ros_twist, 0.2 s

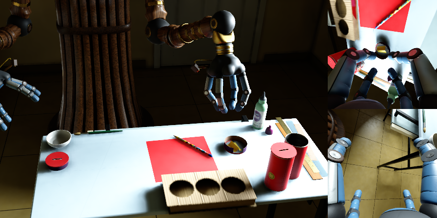R 515 -295 7, 25 63 -74, 88 -47 -10, 195, tips 0 -110 179, 109 0 179, 0 109 179, -109 0 179. L 775 446 134, 43 5 -90, -55 -78 -30, 49, tips 0 35 179, 35 0 179, 0 -34 179, -35 0 179. Camera 1900 33 904, -82 14 -56, 15 99 3

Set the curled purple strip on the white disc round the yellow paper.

finished: true
